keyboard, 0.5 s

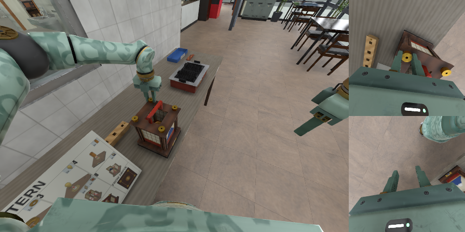R 390 285 193, 1 100 1, -90 1 -43, 46. L -116 387 432, -1 100 -1, 97 0 -22, 24. Base. Camera 1416, 0 77 64, 100 0 0

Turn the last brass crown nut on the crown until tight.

L> q15 z11
